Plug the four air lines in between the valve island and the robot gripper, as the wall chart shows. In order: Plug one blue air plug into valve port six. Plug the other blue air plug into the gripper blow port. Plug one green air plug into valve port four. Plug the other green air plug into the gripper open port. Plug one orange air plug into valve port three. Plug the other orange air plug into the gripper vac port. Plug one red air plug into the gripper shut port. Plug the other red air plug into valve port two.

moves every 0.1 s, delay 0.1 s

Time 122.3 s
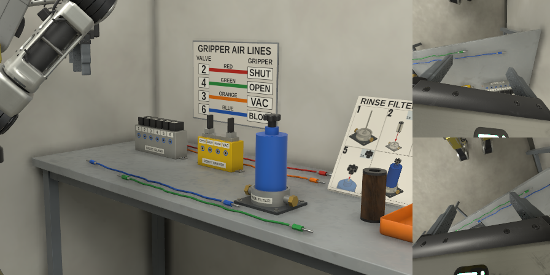C510 R421528628500600500462500592110e442485560 L397528721500600500462500592110e329487701

hold
R500497500 L500497500
R500490500e500491500 L500490500e500491500
R500482500e500482500 L500482500e500482500
R500477500e500478500 L500477500e500478500
R500476500e499478500 L500476500e501478499
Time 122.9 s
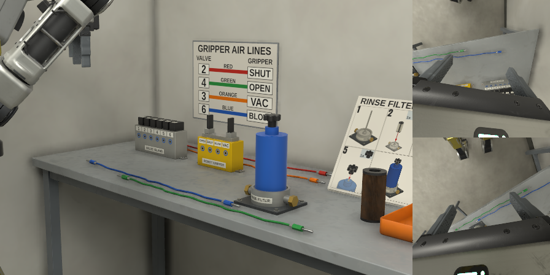C510 R422522628500600500462500592110e442481560 L397522721500600500462500592110e329483701

R500479500e499479500 L500478500e500479499
R500485500e501481500 L500485500e499481501
R500493500e502488500 L500493500e498488502
hold
R500500500
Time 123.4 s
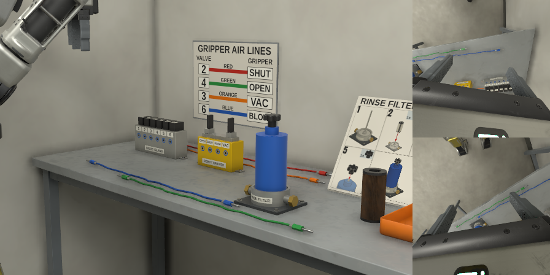C510 R421514628500600500461500592110e442471560 L397514721500600500462500592110e329472701

hold
hold
hold
B503500506
B510500519
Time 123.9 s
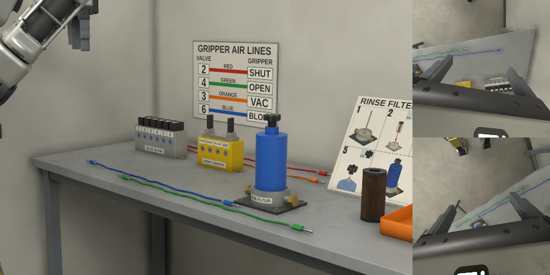C510 R421513628500600500461500592110e442471560 L397514721500600500461500592110e329472701

L500500501 B518501533
B525501545
B531501555
R500500501 B535502564
L499500500 B538503570
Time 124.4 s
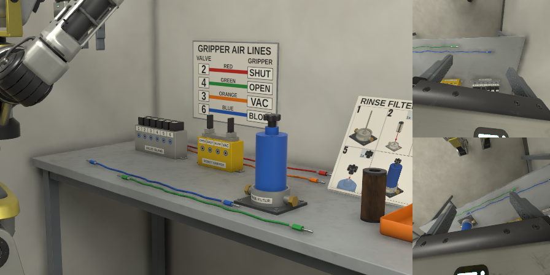C510 R427513646500600500445500583110e461471584 L386513732500600500445500583110e323472701

B539503572
B539502571
L500500500 B537502568
B533502562
B529502554
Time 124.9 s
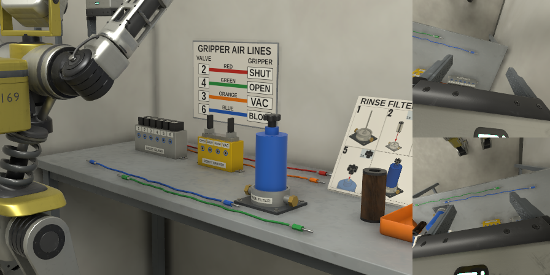C510 R430513671500600500426500567110e476471615 L369514744500600500426500567110e316473698

B523501543
B516501531
L501499499 B509500517
R500500498 L501499499 B506500502
B515500486
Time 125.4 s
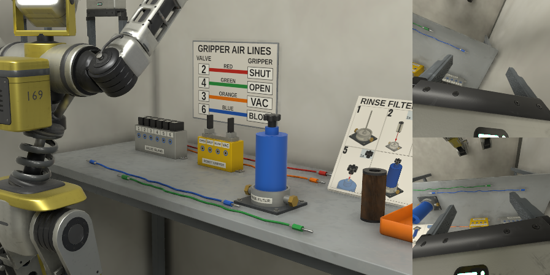C510 R429513684501600500418500558110e482471637 L359514749500600500418500558110e311473696

B530499472
L504502504 B544498463
B549498460
R502500501 B544499463
B532499472
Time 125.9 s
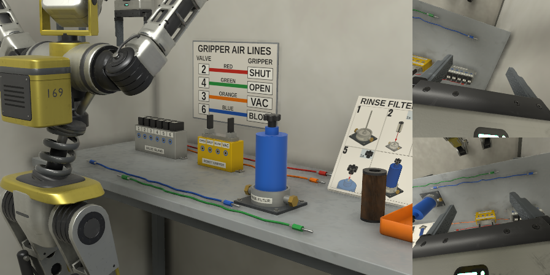C510 R449514694500600500426500567110e494471641 L388514768500600500426500567110e331472718

B515500487
R497499498 L497499498
L496499498
hold
hold
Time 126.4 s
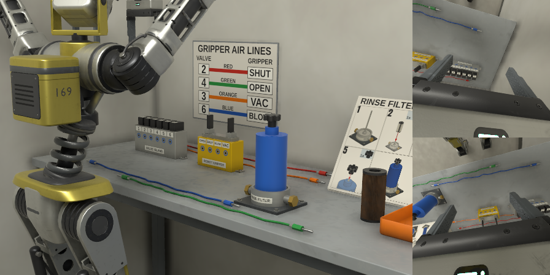C510 R454513696501600500428500570110e500471642 L395513772500600500428500570110e341472728

hold
hold
hold
hold
hold
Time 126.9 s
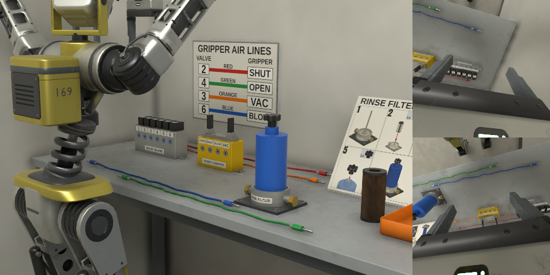C510 R454513697500600500428500570110e500471642 L396514772500600500428500570110e341472728

L499502500
L497506501500499501500
L495513503499497502500e497508507
L493522505498496503500e494515513
L491530506498495504500e493519516
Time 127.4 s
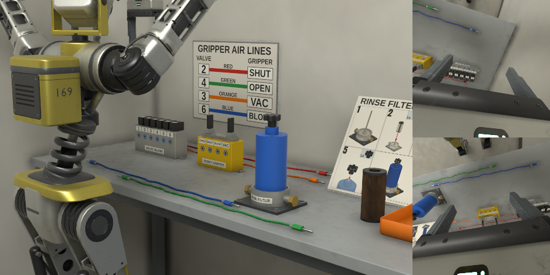C510 R454513697500600500428500570110e500471642 L394520774497600499426499567110e339476731

L490536506499494505500e491523517
L489541505499493506500e490529519
L489546503500493506500e490534520
L491550502501493505500e490539519
L494552499501492505500e491544518
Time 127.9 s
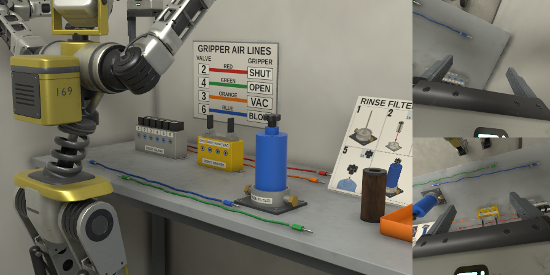C510 R454513697500600500428500570110e500471642 L389540776488599497419492558110e334489739

L497553496502492504500e492548516
L500552493504492502500e492548511
L504550490505492500500e492550507
L507546488506492498500e495552504
Re500500500 L510541487506491496500e496552500
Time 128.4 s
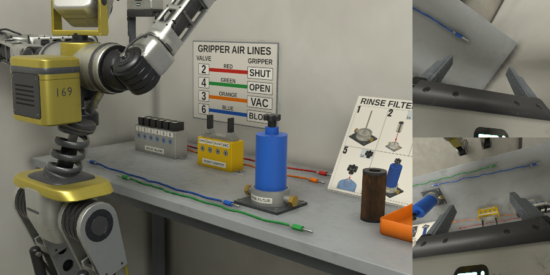C510 R454513697500600500428500570110e500471642 L389569772485599501411486544110e330515746

L513536485506491495500e499549497
L514531484505491494500e500545494
L515525485505491493500e501541492
L514520486505491493500e500536490
L513515488504492493500e502530490
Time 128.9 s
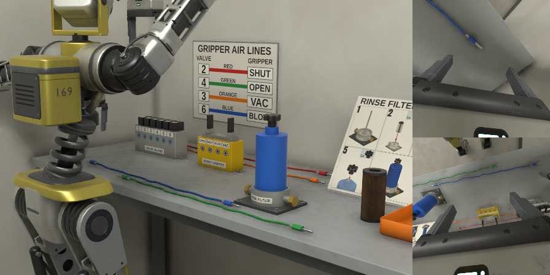C510 R454513697500600500428500570110e500471642 L397588763496599510403493524110e329545743

L511511489503493494500e502524491
L508507492502495496500e503518494
L505504495501497497500e501512495
L503502498
hold
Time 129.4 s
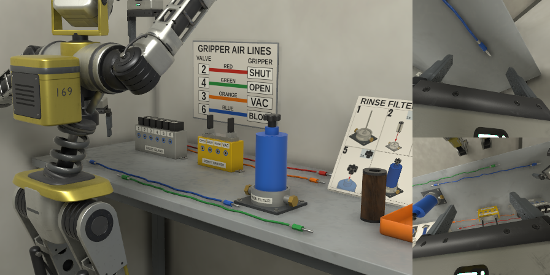C510 R454513697500600500428500570110e500471642 L401591760502599514401500516110e330553740

L500500500
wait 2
R502504498500502500500 L500500500501499500500e498496501
R505509496501504499460 L500501500501497500460e497493502
R510515493501508499460 L500502500501495500460e498493502
R514522490502512498460 L500502500501493499460e498492502
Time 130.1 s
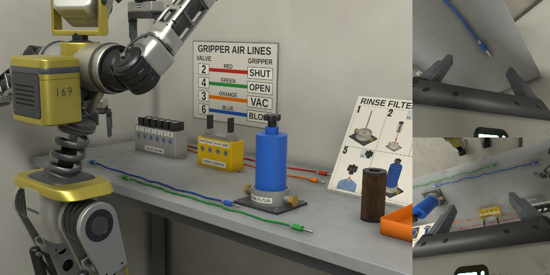C510 R456516695501600501432500573077e502471640 L401592760502599515401500513095e330551740

R518528488502515498460 L500503500502492500460e497492503
R520531486502516497473 L500504500502491500460
R521532485502517497500 L500503500502490500460
R520533485501517497500 L500503500502490500500
R520533485501517497500e508503485 L500503500502490500500e502502501
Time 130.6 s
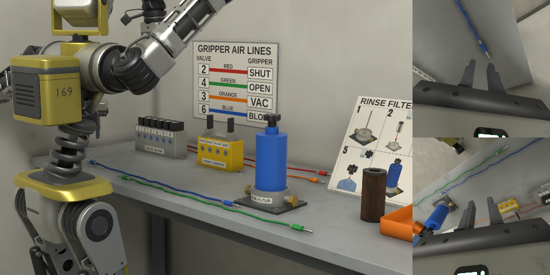C510 R466533688507600503457500590025e510474631 L401594760499598519400500496024e330551741

R521532486501518496500 L500504500502490500500e503496504
R521532486501518496500 L500504500503491500500e503493505
R521533486501517496500 L500504500502491500500e504499503
R521533485500517496500 L500503500502490500500
R520532485500517497500 L500504500502490501500e504504503
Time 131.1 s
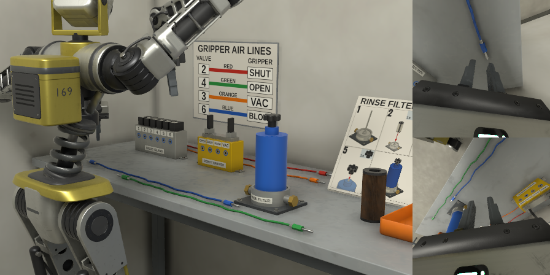C510 R478551680515599501489500599025e514477625 L401596760495597522403500477024e332550743

R520532486500517497500 L500504500502490501500e506500505
R521533485500517496500 L500503500502490501500e505503503
R520533484500517496500 L499504500502491501500e505504502
R519532483499517496500 L500504500502491500500e505502503
R519532482499517496500e510515502 L500503500502490501500e506504503
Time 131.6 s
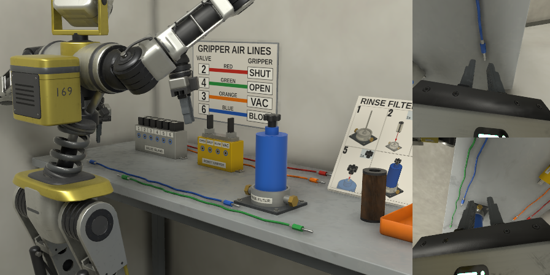C510 R488568673520598496519500598025e517480625 L400598760490596524408500461024e334551744

R519532481499517496500e517526499 L499503500502490501500e507504503
R519532480498517496500e523537494 L500504500502490501500e506501504
R518532477498517497500e524545488 L500504500502490501500e507500505
R516532475498517497500e521547482 L500504500502490501500e507501505
R515532474498517496500e516547478 L500504499502490501500e507501504
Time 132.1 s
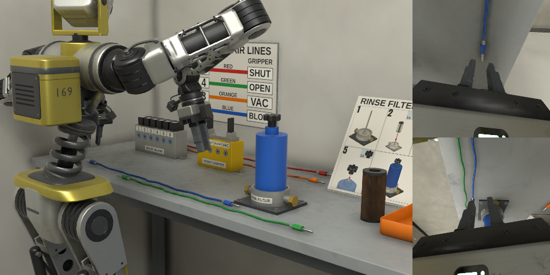C510 R500588660524596485553501585025e529502620 L400600760482595525418500442024e338553747

R514528475498515496500e511543476 L500503500502491501500e507502503
R511524478498513497500e507536477 L500502501501492501500
R507517483499509498500e503524482 L500502500501494501500e505502502
R504510489499505499500e501514488
R502504495499503500500 L500501500500499500500
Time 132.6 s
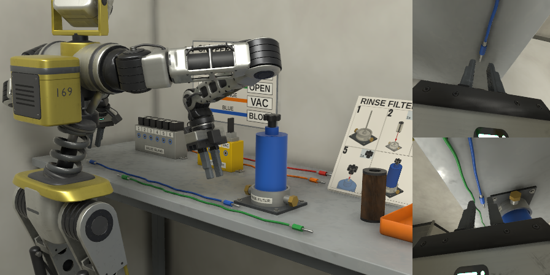C510 R505600649524594476571500570025e532518610 L400601759477594525427500431024e341554748

R501501499500501500500
hold
hold
L500504500
L500510500
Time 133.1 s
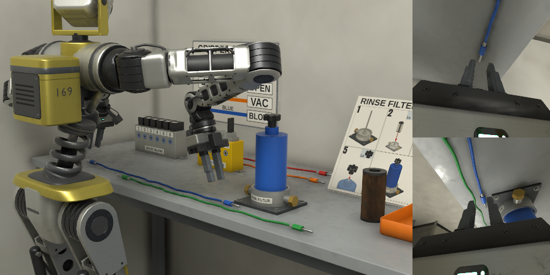C510 R506601648523594475573500569025e532520609 L400602759477594525428501431024e341554748

L500516500
L500519501
L500520500500501500500
L500519500
L500514500
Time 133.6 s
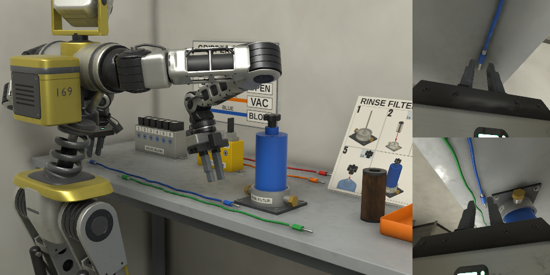C510 R506601648523594475573500569025e532520609 L400610760477594525428500431024e341556747

L500510500
L500506500
L500504500
hold
hold
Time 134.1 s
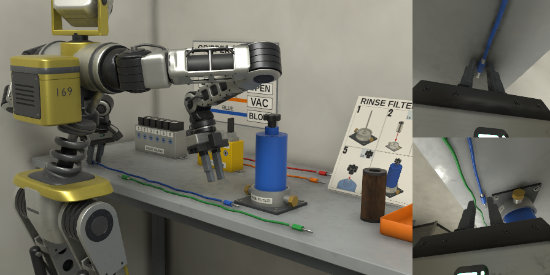C510 R506601648523594475573500569025e532520609 L400616760477594525427500431024e341558746

L500500500500500500475
hold
hold
hold
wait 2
L500497501
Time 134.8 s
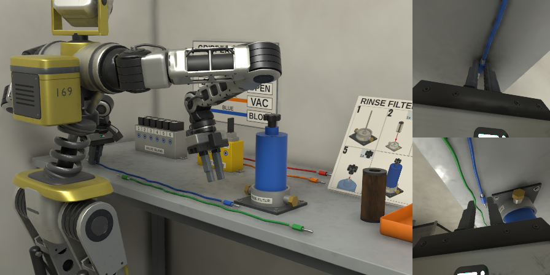C510 R506601648523594475573500569025e532520609 L400616760477594525427500431012e341558746

L499494502
L495491505
L491489509
L488489512
L486490514
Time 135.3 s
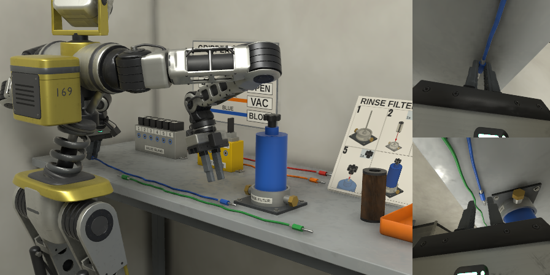C510 R506601648523594475573500569025e532520609 L398611763477594525427500431012e339555746

L488494512
L492497509
L496498505
hold
hold
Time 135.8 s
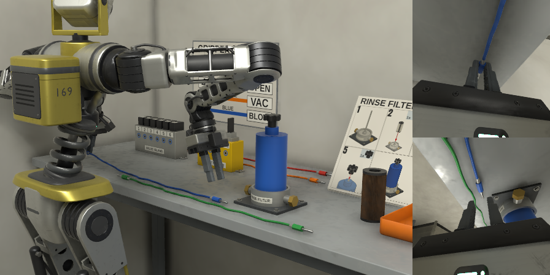C510 R506601648523594475573500569025e532520609 L393609767477594525427500431012e334546747

hold
R500505501
R500510501
R499516501
R499520501e501515506
R499520501e500518503
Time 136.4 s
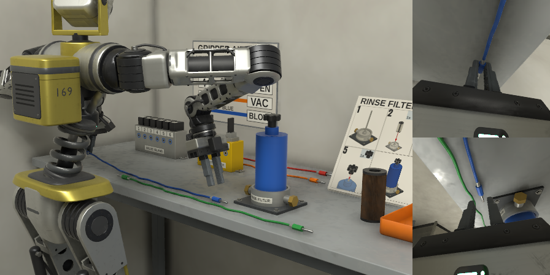C510 R506607648523594475573500569025e533524611 L393609767477594525427500431012e334546747

R500518501e499517503
R500514501e500510502
R500510500
R500507500
R500504500
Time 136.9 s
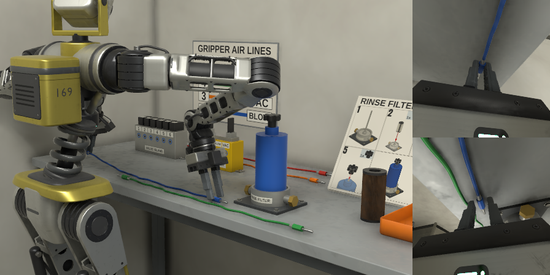C510 R506615648523594475573500569025e532529612 L393609767477594525427500431012e334547747

hold
hold
R500500500500500500475
hold
hold
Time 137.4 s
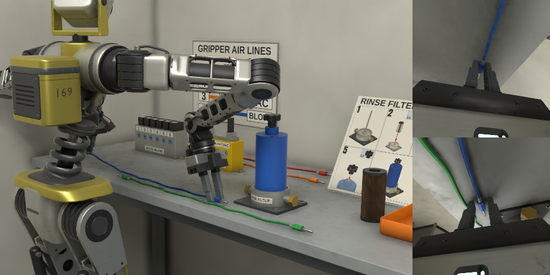C510 R506616648523594475573500569017e532530613 L393609767477594525427500431012e334547747

hold
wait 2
R500497500 L500498500
R500493501 L500494500
R501488505500497500500 L504488502500502500500
R502484510500494500500 L508484505500506500500
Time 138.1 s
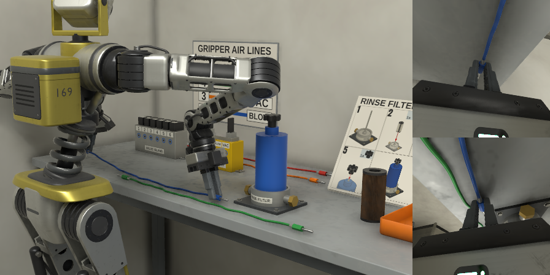C510 R506614649524594475572500569013e532529612 L393607768477594525427500432012e334546747

R504480518500490500500 L514482508500510500500
R506478525500487500500 L519481510500513500500
R507478529500484500500 L522481512500515500500
R508479531500482500500 L524481513500517500500
R507480532500481500500 L524482512500518500500
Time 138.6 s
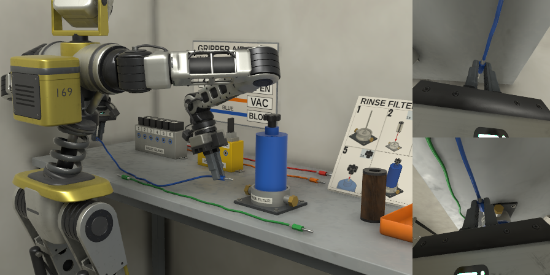C510 R508602661529594482553500585013e532523617 L403596773483594529413500450012e339549749

R506481532500481500500 L524483511500518500500
R504481532500482500500e497485516 L524484510500518500500
R503482532501482500500e495485517 L523485508500518500500
R501483532501482500500e495489516 L523485506500517500500
R499484531500482500500 L524486504500517500500
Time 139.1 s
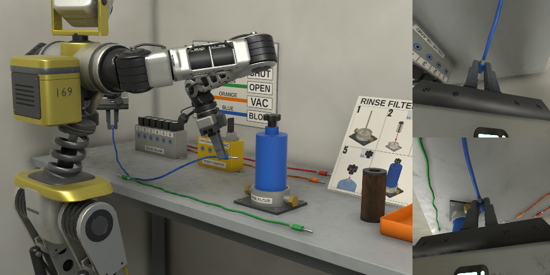C510 R511592679533594493520500598013e531515626 L416587778494594533401500483012e348552753

R497485531500481500500 L525488502500518500500
R495486532501481501500 L524489500500518500500
R493487532501482501500 L523490498500518499500
R491488532500482500500 L523491496500518499500
R489489531500481500500 L523492494500517500500
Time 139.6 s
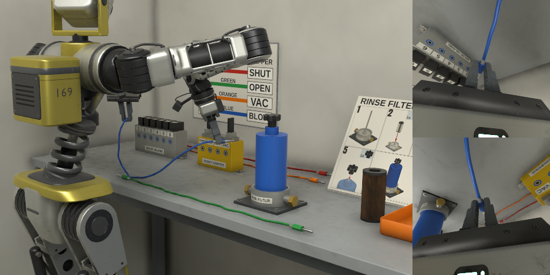C510 R508583698533594506481500598013e527510637 L430580778507594533402500521012e359553757

R488490531501481500500 L523493492500517500500
R487491531501482500500 L523494491500518500500
R486491531500482500500 L523494491500518500500
R485492531500482500500 L523494491500518500500
R485491531500482500500 L523495490500517500500
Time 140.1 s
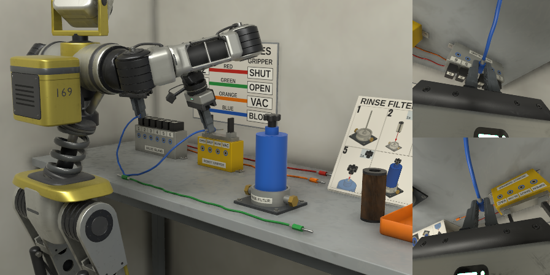C510 R500578716529594517448500585013e522509647 L443577774517594529415499553012e368554759

R487492528500483500500 L521495491500515499500
R489493524500486500500 L518495493499513499500
R493495517501490500500 L513496495499510500500
R496496511501494501500 L508498497500506500500
R498498505 L504499498
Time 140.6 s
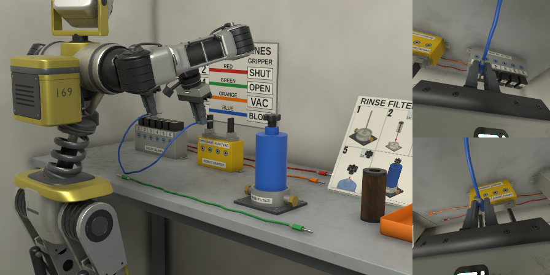C510 R495575727524594523430500571013e519509653 L452575770523594524428500569012e373553759

R499499501500499500500
R500500500 L499500500500500500500
Le499496501
L500500500
hold
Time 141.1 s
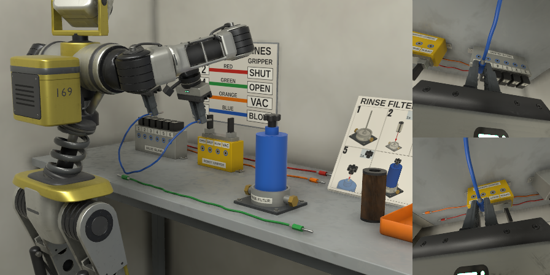C510 R495574728523594524429500570013e518509654 L452574770524594524429500570012e373553760

hold
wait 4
L501505501
L502512502
L503522502
L504530503
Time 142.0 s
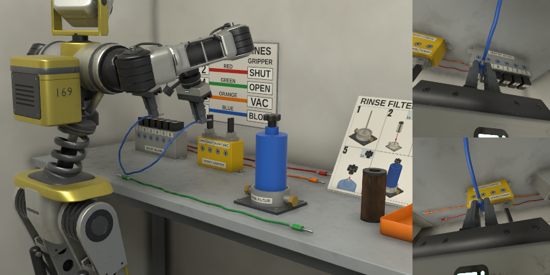C510 R495574728523594524429500570013e518509654 L453577771524594524429500570012e373554759

L504537505
L505540505
L505535504
L504527504
L504517504500501500500
